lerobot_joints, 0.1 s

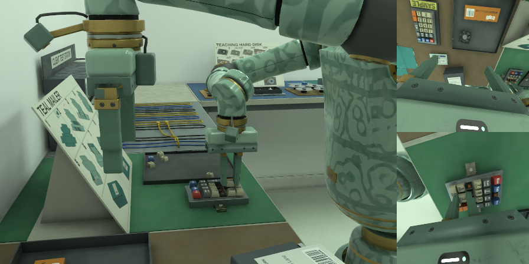R joints 81 14 -86 108 110 -116 35, 394 1 49, 1 0 -100, 99 12 1, 18. L joints 118 49 -97 70 142 -124 65, 575 385 257, 0 0 -100, 0 -100 0, 110. Torso joints 269. Base. Camera 495 866 408, -3 -96 -27, -100 3 0
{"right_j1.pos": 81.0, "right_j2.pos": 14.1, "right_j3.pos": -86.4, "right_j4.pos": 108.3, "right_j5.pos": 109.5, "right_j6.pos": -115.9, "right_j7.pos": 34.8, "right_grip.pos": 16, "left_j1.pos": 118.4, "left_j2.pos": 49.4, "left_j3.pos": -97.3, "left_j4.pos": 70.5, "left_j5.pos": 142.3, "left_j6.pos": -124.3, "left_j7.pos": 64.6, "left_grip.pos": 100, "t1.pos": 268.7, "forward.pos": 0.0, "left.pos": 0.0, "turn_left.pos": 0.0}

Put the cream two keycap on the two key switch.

{"right_j1.pos": 80.5, "right_j2.pos": 14.2, "right_j3.pos": -86.5, "right_j4.pos": 108.2, "right_j5.pos": 108.9, "right_j6.pos": -115.6, "right_j7.pos": 34.5, "right_grip.pos": 12, "left_j1.pos": 118.4, "left_j2.pos": 49.4, "left_j3.pos": -97.3, "left_j4.pos": 70.5, "left_j5.pos": 142.3, "left_j6.pos": -124.3, "left_j7.pos": 64.6, "left_grip.pos": 100, "t1.pos": 268.8, "forward.pos": 0.0, "left.pos": 0.0, "turn_left.pos": 0.0}
